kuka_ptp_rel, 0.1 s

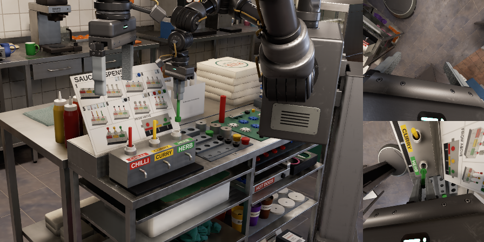R joints 113 33 -115 115 -71 13 -71, 483 -239 274, 0 0 -100, 87 -49 0, 10. L joints -6 142 9 103 -74 49 117, 387 501 523, 0 0 -100, 0 100 0, 110. Torso joints 925. Base. Camera 23 1252 746, 27 -90 -34, -95 -30 3

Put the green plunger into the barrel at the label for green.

R: PTP_REL {A1 -1.00, A2 -0.20, A3 -0.24, A4 -0.46, A5 0.38, A6 -0.89, A7 -0.24}
R: GRIP(6.6)
L: PTP_REL {A1 -0.10, A2 0.03, A3 0.02, A4 -0.07, A5 0.03, A6 0.01, A7 0.00}
